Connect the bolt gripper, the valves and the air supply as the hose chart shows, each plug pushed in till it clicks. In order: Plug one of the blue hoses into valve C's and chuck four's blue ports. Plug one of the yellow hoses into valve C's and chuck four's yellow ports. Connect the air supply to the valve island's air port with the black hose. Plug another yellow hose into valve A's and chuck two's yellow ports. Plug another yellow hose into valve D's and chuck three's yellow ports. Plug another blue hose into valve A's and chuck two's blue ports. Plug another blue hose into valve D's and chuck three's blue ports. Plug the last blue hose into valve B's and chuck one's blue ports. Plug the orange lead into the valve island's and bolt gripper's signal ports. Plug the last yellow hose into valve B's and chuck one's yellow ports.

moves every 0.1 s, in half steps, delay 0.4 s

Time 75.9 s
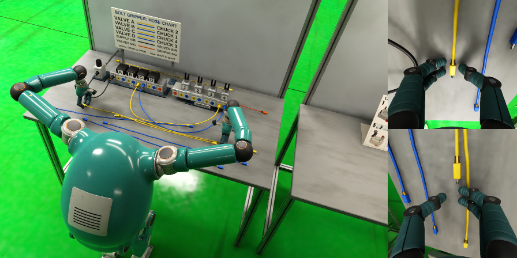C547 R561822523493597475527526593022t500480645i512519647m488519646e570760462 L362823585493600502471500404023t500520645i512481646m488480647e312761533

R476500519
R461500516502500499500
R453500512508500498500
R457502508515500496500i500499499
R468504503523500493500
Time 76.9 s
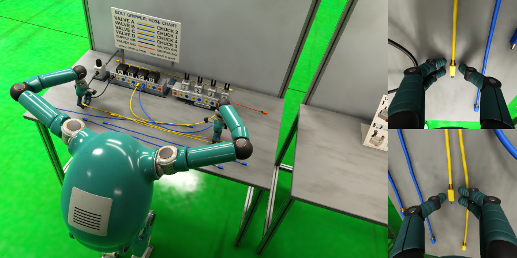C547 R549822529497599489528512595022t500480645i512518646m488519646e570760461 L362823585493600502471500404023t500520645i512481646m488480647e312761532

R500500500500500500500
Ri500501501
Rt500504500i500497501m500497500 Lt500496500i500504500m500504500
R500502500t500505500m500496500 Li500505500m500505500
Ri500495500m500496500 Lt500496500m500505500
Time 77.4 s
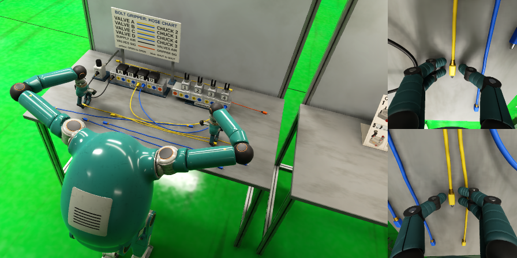C547 R548823529507600498528500596022t500480645i512519646m488519646e570760459 L362822585493600502471500404023t500520645i512481647m488480647e312761532

R502504499t500505500i500495500m500496500 Lt500496500i500505500m500505500
Rt500505500i500495500m500496500 Lt500496500i500505500m500505500
Rt500505500i500495500m500496500 Lt500496500m500505500
R499504498t500499500i500495500m500501500 Lt500501500i500505500m500501500
Rt500501500i500499500m500499500 Lt500501500i500502500
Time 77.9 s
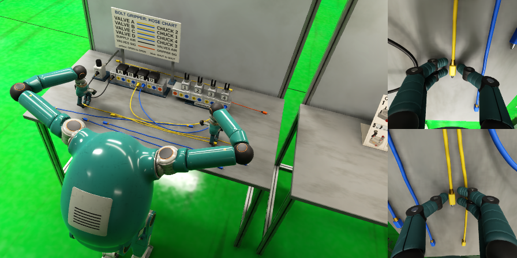C547 R548823529506600499528499596015t500484645i512516647m488516646e570760459 L362823585493600502471500404015t500517645i512485646m488484647e312761532

Rt500509496i500495497m500493497 Lt500492497i500505498m500507497
Rt500517492i500490495m500487495 Lt500483493i500509496m500513495
Rt500522489i500485493m500483493 Lt500478489i500514493m500517492
Li500515493
hold
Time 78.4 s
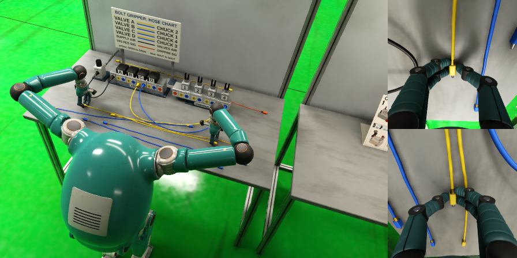C547 R548823529506600499528499596010t500486646i512512647m488514647e570760459 L362822585493600502471500404010t500515646i512489647m488487647e312761532

Ri500485494
Rt500519490
hold
hold
hold
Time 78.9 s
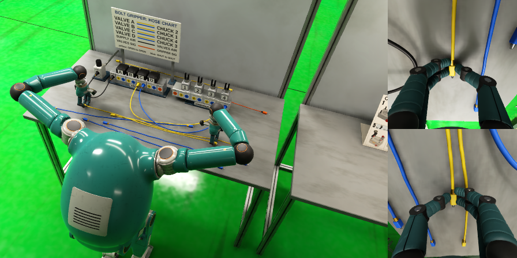C547 R548823529506600499528499596006t500489645i512511646m488513646e570760459 L362823585493600502471500404006t500512645i512490646m488488646e312761533

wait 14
R500482500500494500500 L500484500500504500500
R500460500500488500500 L500464500498512501500
R499438502500478500500 L502444501499524502500
R497426505498468501500 L504432505499532504500
R494416514498462501500 L507422508499538504500
R490410522500460500500e494478529 L512418511497540505500
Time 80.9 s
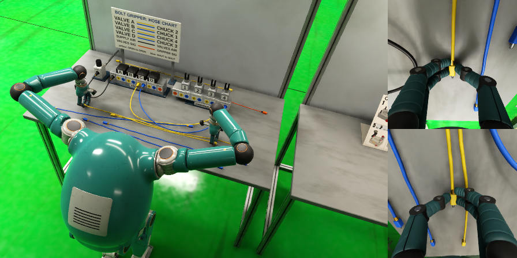C547 R548820529506600499525499597006t500489645i512511646m488513646e570760458 L362820585493600502468500405006t500512644i512490646m488488647e312760532

R482414532500460500500e490470543 L517420516497538505500
R476420545500460500500e488472558 L523422522497538505500
R469434559500462500500e483474572 L532430532497538505500e544478543
R464450569500462500500 L541440542497538505500
R460464576500462500500 L548456549497540505500
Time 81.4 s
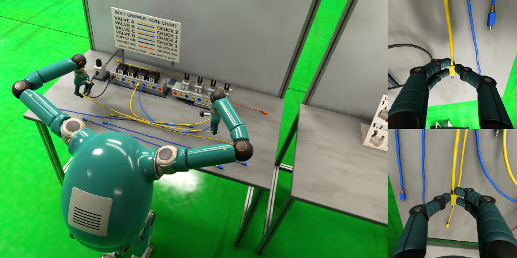C547 R547799532506600501494499600006t500490644i512511646m488513646e568755464 L364801587490599503440496420006t500512644i512490646m488488647e316758537

R459476581500462500500 L554470555499540504500
R458490583500462500500 L559486558499538504500e566486547
R456502586500462500500 L559500560499538504500e566484541
R458512585502462499500 L559514560499538504500e564488535
R458520583502460499500 L557524558499538504500
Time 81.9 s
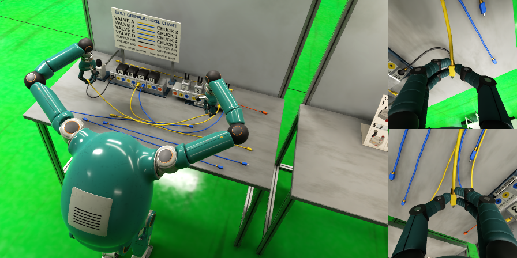C547 R538785548506600502463500593006t500490644i512511646m488513646e564749481 L373786596488599504418492443006t500512644i512490646m488488647e327753548

R461530580502460499500 L552536556499538504500
R462540578502462499500 L549546552499540502500
R469552572502462499500e466520554 L541556546499540502500
R473562564500462500500e468522547 L535564540499538504500
R482566551500462500500 L526566532499538504500
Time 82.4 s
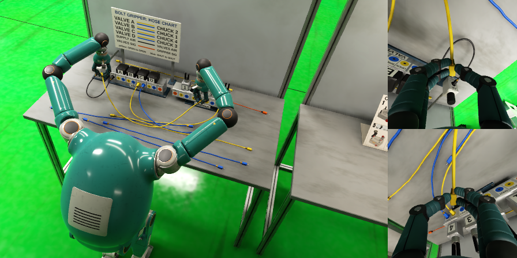C547 R526786570505600504432501573006t500490644i512511646m488513646e553748502 L388786612486599506404488476006t500512644i512490646m488488647e345751559

R488566539502462501500 L517562524499538504500
R495556526502466501500 L509552516499534502500
R500544515502472499500 L507540510501528502500
R500528506500482500500 L504524505501518502500
R501516502500490500500 L501514502500510500500
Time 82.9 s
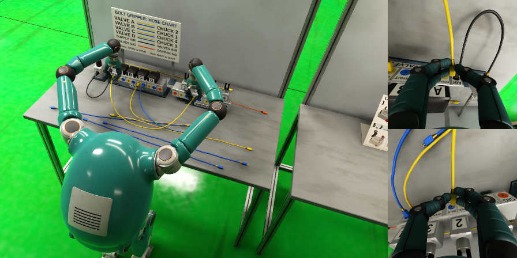C547 R518802589503600505409501541006t500490644i512511646m488513647e543756518 L399803625485598509403484515006t500512644i512490646m488488647e356759567

R501506502
L500502500
hold
hold
hold
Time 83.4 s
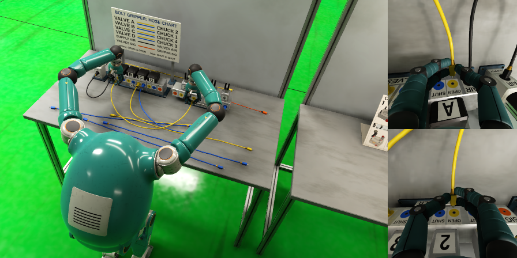C547 R517811592502600506403500524006t500490644i512511646m488513647e543760519 L400811627485598511407482533006t500512644i512490646m488488647e356761568

R502498508492500502500 L500498508496500501500
R503496518485498504500 L503496516493502504500
R502498520487498504500 L506498519493502504500
R503500516 L505498517
R503500512498500501500 L504498513
R503500512 L503498512
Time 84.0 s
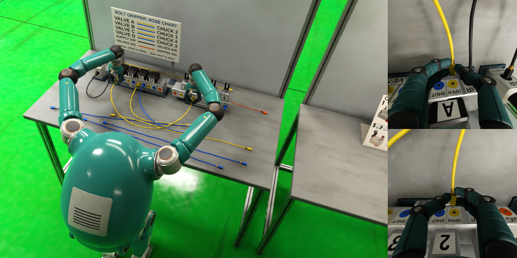C547 R518811593501600502403500524006t500490644i512511646m488513647e542760520 L400811628485598509407483534006t500512644i512490646m488488647e357762568

R504500513 L504500513502500499500
R504500513502500499500 L504502513
R504500513504500499500 L504502515504500499500
R505502517504500499500 L505502517e511494501
R506502519504500499500 L506502519504500499500
